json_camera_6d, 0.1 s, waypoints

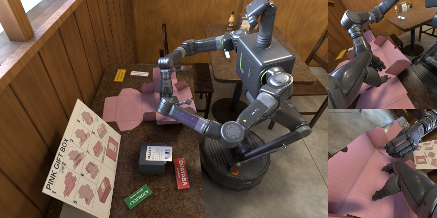R 28 -47 1318, -1 73 69, 4 69 -73, 89, tips 15 -3 125, 20 97 127, 2 104 125, -12 102 121, -28 101 104. L 76 9 1201, 31 55 78, 5 81 -59, 20, tips 16 -29 124, 21 -64 126, 5 -64 125, -13 -65 122, -28 -67 109. Base. Camera 899, 0 -72 -70
{"right": {"position": [0.028, -0.047, 1.318], "rotation": [0.999, -0.018, 0.036, 0.039, 0.685, -0.727], "gripper": 0.089, "thumb": [0.015, -0.003, 0.125], "index": [0.020, 0.097, 0.127], "middle": [0.002, 0.104, 0.125], "ring": [-0.012, 0.102, 0.121], "little": [-0.028, 0.101, 0.104]}, "left": {"position": [0.076, 0.009, 1.201], "rotation": [0.951, -0.215, -0.222, 0.045, 0.808, -0.587], "gripper": 0.020, "thumb": [0.016, -0.029, 0.124], "index": [0.021, -0.064, 0.126], "middle": [0.005, -0.064, 0.125], "ring": [-0.013, -0.065, 0.122], "little": [-0.028, -0.067, 0.109]}, "base": [0.000, 0.000, 0.000]}

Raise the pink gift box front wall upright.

{"right": {"position": [0.031, -0.041, 1.327], "rotation": [0.999, -0.032, 0.029, 0.043, 0.695, -0.718], "gripper": 0.074, "thumb": [0.015, 0.009, 0.127], "index": [0.020, 0.093, 0.128], "middle": [0.004, 0.098, 0.126], "ring": [-0.012, 0.102, 0.121], "little": [-0.028, 0.101, 0.104]}, "left": {"position": [0.053, 0.014, 1.199], "rotation": [0.980, -0.159, -0.122, 0.058, 0.808, -0.587], "gripper": 0.025, "thumb": [0.015, -0.027, 0.124], "index": [0.021, -0.066, 0.126], "middle": [0.004, -0.065, 0.125], "ring": [-0.013, -0.067, 0.122], "little": [-0.028, -0.068, 0.109]}, "base": [0.000, 0.000, 0.000]}
